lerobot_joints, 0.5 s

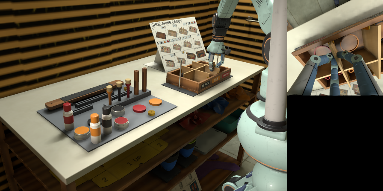R joints 36 35 100 11 40 -84, 396 -297 69, 0 4 -100, 78 63 3, 1, tips 0 -7 146, 11 6 146, -6 1 147. Torso joints 271. Base. Camera -285 911 527, 64 -64 -43, -70 -71 2
{"j1.pos": 36.4, "j2.pos": 35.5, "j3.pos": 100.0, "j4.pos": 10.7, "j5.pos": 39.5, "j6.pos": -83.6, "grip.pos": 1, "thumb_x.pos": 0.0, "thumb_y.pos": -6.8, "thumb_z.pos": 145.7, "index_x.pos": 10.7, "index_y.pos": 6.4, "index_z.pos": 145.8, "middle_x.pos": -6.4, "middle_y.pos": 1.2, "middle_z.pos": 146.6, "t1.pos": 271.2, "forward.pos": 0.0, "left.pos": 0.0, "turn_left.pos": 0.0}

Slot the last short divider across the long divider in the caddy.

{"j1.pos": 36.3, "j2.pos": 35.8, "j3.pos": 100.0, "j4.pos": 10.8, "j5.pos": 39.2, "j6.pos": -83.7, "grip.pos": 8, "thumb_x.pos": 0.0, "thumb_y.pos": -12.9, "thumb_z.pos": 146.1, "index_x.pos": 15.7, "index_y.pos": 9.0, "index_z.pos": 146.3, "middle_x.pos": -11.6, "middle_y.pos": 4.5, "middle_z.pos": 147.1, "t1.pos": 271.2, "forward.pos": -0.1, "left.pos": 0.0, "turn_left.pos": 0.0}
